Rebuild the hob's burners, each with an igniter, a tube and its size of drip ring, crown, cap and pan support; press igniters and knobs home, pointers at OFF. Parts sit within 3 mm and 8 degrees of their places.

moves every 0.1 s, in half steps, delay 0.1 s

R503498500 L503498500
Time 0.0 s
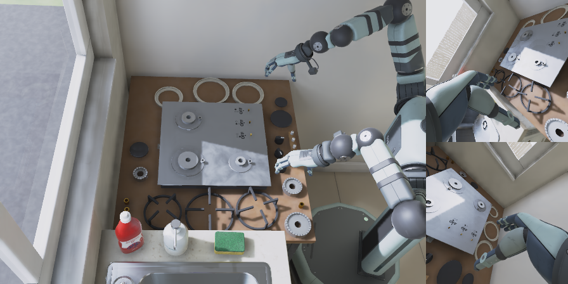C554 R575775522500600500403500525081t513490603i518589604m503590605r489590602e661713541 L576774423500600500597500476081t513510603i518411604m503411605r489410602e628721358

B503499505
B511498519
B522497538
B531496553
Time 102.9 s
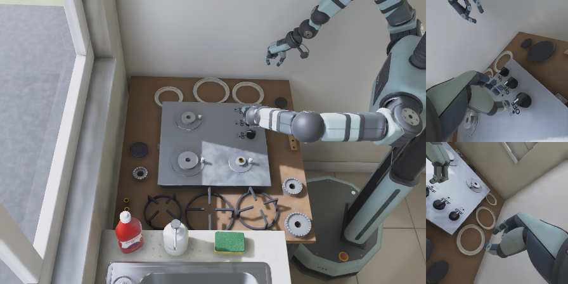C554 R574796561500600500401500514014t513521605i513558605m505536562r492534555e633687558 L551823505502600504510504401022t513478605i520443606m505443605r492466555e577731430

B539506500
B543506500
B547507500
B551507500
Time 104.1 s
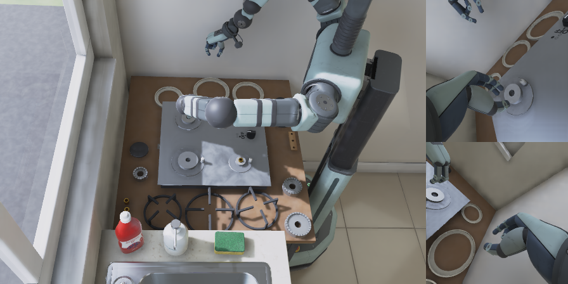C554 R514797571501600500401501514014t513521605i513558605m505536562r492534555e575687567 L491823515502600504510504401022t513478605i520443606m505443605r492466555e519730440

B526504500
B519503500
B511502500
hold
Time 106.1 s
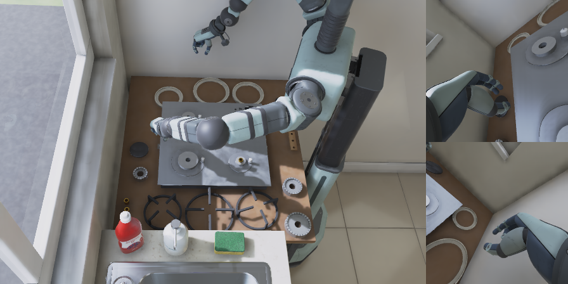C554 R504797573501600500401501514014t513521605i513558605m505536562r492534555e562687570 L468826486500600504563503422028t513481605i520440606m505440605r492466555e512731423

L451510387497414500500e520510465
L452510388497414500500
L451510387497414500500
L454510387497416500500
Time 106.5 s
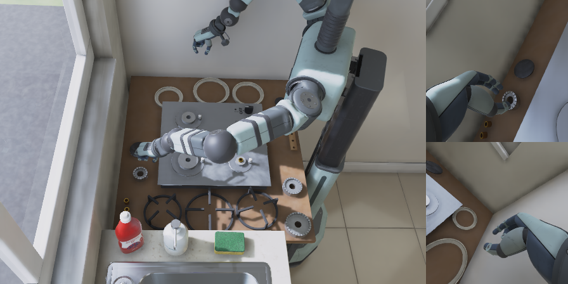C554 R504797573501600500401501514014t513521605i513558605m505536562r492534555e562687570 L457829461499600502597502475028t513481605i520440606m505440605r492466555e517734414

L452510388497420500500
L451510387497424500500
L455514391499436498500e483528523
L458518402499446498500e482536526
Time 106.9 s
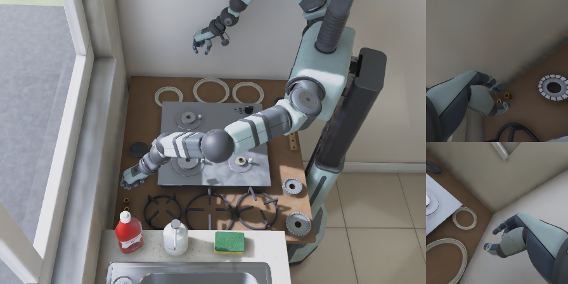C554 R504797573501600500401501514014t513521605i513558605m505536562r492534555e562687570 L446832436499600500595501532028t513481605i520440606m505440605r492466555e516736415

L472528430499464498500
L485532460498480501500
L494526484
L500514497
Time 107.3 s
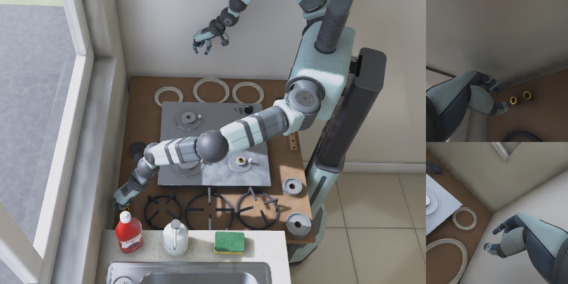C554 R504797573501600500401501514014t513521605i513558605m505536562r492534555e562687570 L441838422500600500585500553028t513481605i520440606m505440605r492466555e513743420

L503506500500500500500
L504502502
hold
hold
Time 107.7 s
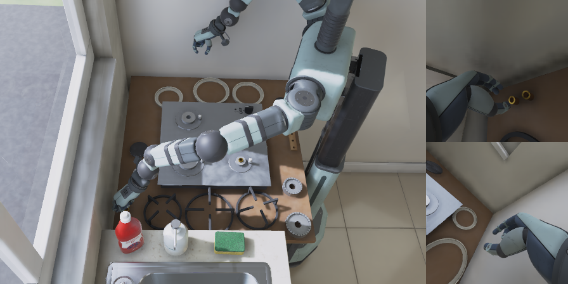C554 R504797573501600500401501514014t513521605i513558605m505536562r492534555e562687570 L441840422500600500585500553028t513481605i520440606m505440605r492466555e512745421

hold
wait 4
L507516502
L508534504
L508542504
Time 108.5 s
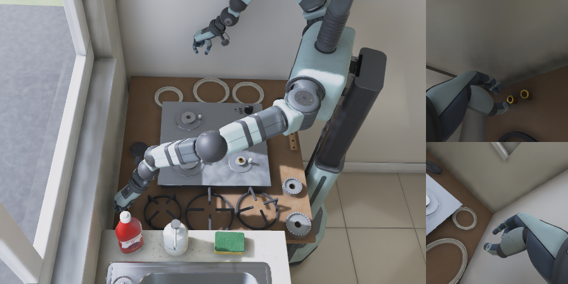C554 R504797573501600500401501514014t513521605i513558605m505536562r492534555e562687570 L441843422500600500585500553028t513481605i520440606m505440605r492466555e512746422

L505536503
L504522502
hold
hold
